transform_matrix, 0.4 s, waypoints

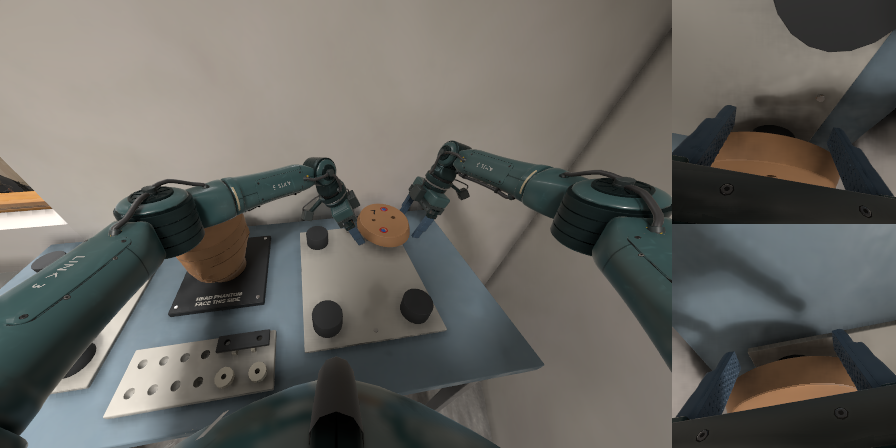R 618 -213 40, -6 34 -94, -98 -17 0, 90. L 593 -55 39, 8 -45 -89, 98 17 0, 90. Base. Head 0 40. Camera 114 0 459, 76 0 -64, 0 -100 0
right matrix: 0.164 -0.985 -0.060 0.618 -0.924 -0.175 0.339 -0.213 -0.345 0.000 -0.939 0.040; gripper: 0.090
left matrix: -0.153 0.985 0.083 0.593 0.875 0.174 -0.451 -0.055 -0.459 0.004 -0.889 0.039; gripper: 0.090
base: 0.000 0.000 0.000
head: 0.001 0.701

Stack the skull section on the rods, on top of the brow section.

right matrix: 0.172 -0.983 -0.063 0.617 -0.920 -0.183 0.347 -0.199 -0.353 -0.002 -0.936 0.046
left matrix: -0.153 0.985 0.083 0.593 0.871 0.174 -0.459 -0.069 -0.466 0.002 -0.885 0.045
